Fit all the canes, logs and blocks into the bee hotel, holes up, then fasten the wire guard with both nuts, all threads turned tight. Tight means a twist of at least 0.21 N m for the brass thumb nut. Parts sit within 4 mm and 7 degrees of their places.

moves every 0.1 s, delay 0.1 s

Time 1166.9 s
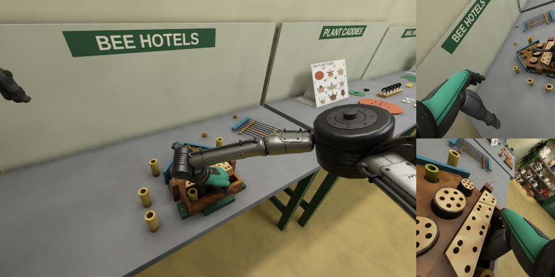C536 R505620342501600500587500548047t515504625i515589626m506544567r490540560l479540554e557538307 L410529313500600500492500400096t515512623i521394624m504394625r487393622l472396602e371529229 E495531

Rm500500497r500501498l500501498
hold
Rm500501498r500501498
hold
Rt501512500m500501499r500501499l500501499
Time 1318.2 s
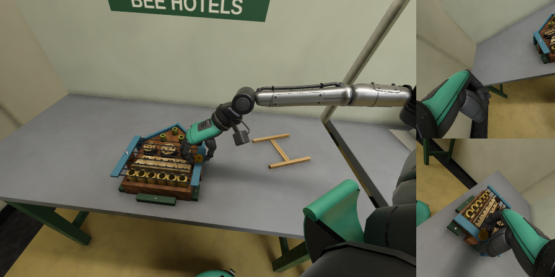C544 R497598334501600501401501490034t515522625i524571625m507572625r490540566l478540559e596528311 L383557272500600500532500405000t522456580i517452625m506457574r490459566l478461560e388529166 E472539

R499499499500445500500
R500500499500440500500e457500526
R500500499500437500500
R500500499500436500500e447497522
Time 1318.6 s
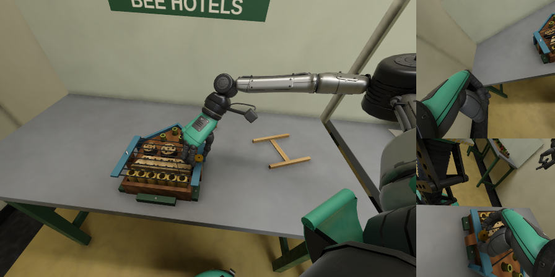C544 R497598333500600501435501424034t515522625i524571625m507572625r490540566l478540559e583528321 L383557272500600500532500405000t522456580i517452625m506457574r490459566l478461560e388529166 E472539

R500500499500436500500
R500499500501436499500e449496513
R501501499501437499500
R501500500501446499500t500505500i500496500m500496500e465495505
